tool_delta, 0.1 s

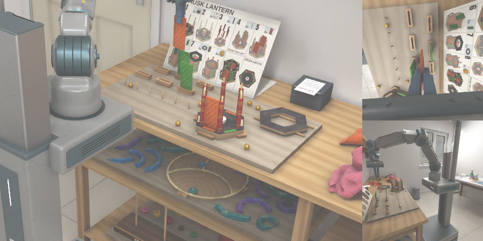R 34 755 2053, 0 100 0, 58 0 81, 4. Base. Camera 1027, 2 50 87, 100 -5 0

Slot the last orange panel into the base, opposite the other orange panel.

R447481493500500500496 B500500500
